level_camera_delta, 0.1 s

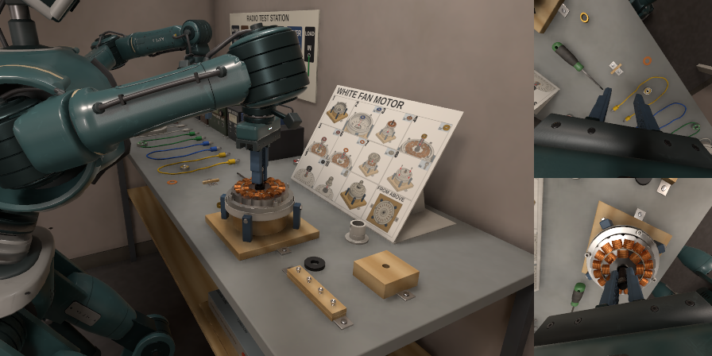R -17 307 802, 0 100 0, -44 0 -90, 14. L -183 234 1097, -2 100 1, -89 -2 46, 40. Base. Camera 436, 0 36 93, 100 0 0

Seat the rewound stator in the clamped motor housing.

R500507500500500499486 L500500500 B500500500
